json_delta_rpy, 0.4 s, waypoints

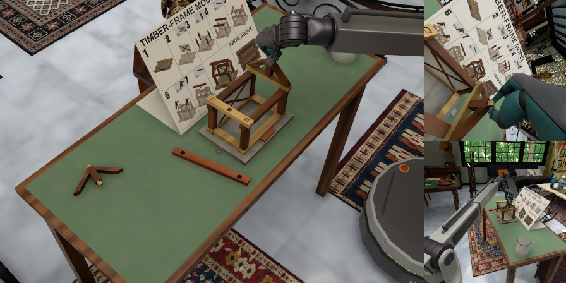R 774 363 240, -17 -35 -92, 92 -39 -2, 0, tips 13 38 120, 16 63 122, 7 32 70, -8 29 65, -18 31 57. Base. Camera 469 1438 1188, 27 -57 -78, -90 -43 0

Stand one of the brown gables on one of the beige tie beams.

{"arm": {"position": {"x": -0.6, "y": -1.4, "z": 18.2}, "rotation": {"roll": 1.0, "pitch": 1.8, "yaw": 3.9}, "grip": 0.20, "thumb": {"thumb_x": 1.7, "thumb_y": -17.6, "thumb_z": 1.2}, "index": {"index_x": -0.9, "index_y": 14.1, "index_z": 0.1}, "middle": {"middle_x": -0.5, "middle_y": 2.2, "middle_z": 10.2}, "ring": {"ring_x": -0.6, "ring_y": 1.0, "ring_z": 9.1}, "little": {"little_x": 0.7, "little_y": -0.1, "little_z": 9.2}}, "base": {"forward": 0.0, "left": 0.1, "turn_left": 0.0}}
